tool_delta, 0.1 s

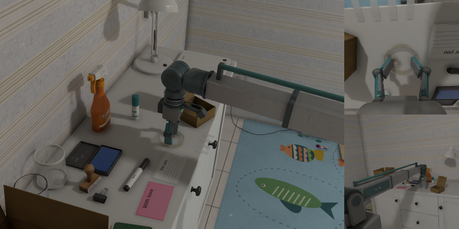R 47 802 1006, 0 100 1, -30 0 -95, 56. Camera 1619, 4 58 81, 100 -6 0

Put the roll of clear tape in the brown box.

R503487481
